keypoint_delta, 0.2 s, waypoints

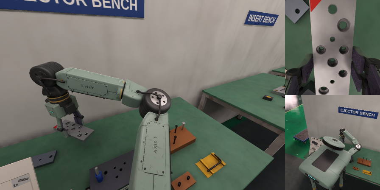R -305 359 340, -1 100 0, 37 0 93, 58. Base. Camera 495, 0 49 87, 100 0 0

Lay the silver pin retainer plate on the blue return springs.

R537487504525500506479500494 B500500500
